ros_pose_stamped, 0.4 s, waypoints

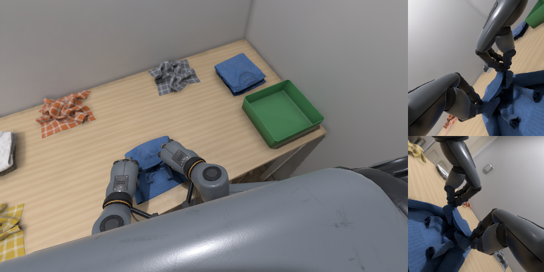R 357 31 78, 48 10 -87, 67 61 44, 0, tips 15 42 124, 24 53 125, 6 54 125, -13 48 121. L 338 150 82, 47 11 -88, -87 24 -44, 0, tips 16 -39 124, 24 -52 126, 6 -51 125, -13 -48 120. Base. Camera 111 -16 651, 44 -12 -89, -26 -96 0
right_pose: {position: {x: 0.3573, y: 0.0309, z: 0.0782}, orientation: {x: 0.416, y: 0.873, z: 0.155, w: 0.199}}
right_gripper: {position: 0.0000}
right_thumb: {thumb_x: 0.0146, thumb_y: 0.0420, thumb_z: 0.1236}
right_index: {index_x: 0.0240, index_y: 0.0528, index_z: 0.1251}
right_middle: {middle_x: 0.0056, middle_y: 0.0538, middle_z: 0.1252}
right_ring: {ring_x: -0.0126, ring_y: 0.0476, ring_z: 0.1209}
left_pose: {position: {x: 0.3380, y: 0.1496, z: 0.0821}, orientation: {x: -0.608, y: 0.753, z: -0.110, w: 0.224}}
left_gripper: {position: 0.0000}
left_thumb: {thumb_x: 0.0162, thumb_y: -0.0389, thumb_z: 0.1237}
left_index: {index_x: 0.0239, index_y: -0.0524, index_z: 0.1255}
left_middle: {middle_x: 0.0056, middle_y: -0.0510, middle_z: 0.1249}
left_ring: {ring_x: -0.0126, ring_y: -0.0478, ring_z: 0.1205}
base: {forward: 0.0000, left: 0.0000, turn_left: 0.000}

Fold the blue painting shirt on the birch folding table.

right_pose: {position: {x: 0.3348, y: 0.0246, z: 0.0484}, orientation: {x: 0.420, y: 0.881, z: 0.134, w: 0.174}}
right_thumb: {thumb_x: 0.0201, thumb_y: 0.0706, thumb_z: 0.1102}
right_index: {index_x: 0.0230, index_y: 0.0356, index_z: 0.1172}
right_middle: {middle_x: 0.0056, middle_y: 0.0442, middle_z: 0.1204}
right_ring: {ring_x: -0.0130, ring_y: 0.0475, ring_z: 0.1209}
left_pose: {position: {x: 0.3159, y: 0.1447, z: 0.0520}, orientation: {x: -0.614, y: 0.759, z: -0.097, w: 0.195}}
left_gripper: {position: 0.0005}
left_thumb: {thumb_x: 0.0205, thumb_y: -0.0673, thumb_z: 0.1111}
left_index: {index_x: 0.0220, index_y: -0.0326, index_z: 0.1165}
left_middle: {middle_x: 0.0056, middle_y: -0.0417, middle_z: 0.1197}
left_ring: {ring_x: -0.0126, ring_y: -0.0481, ring_z: 0.1205}
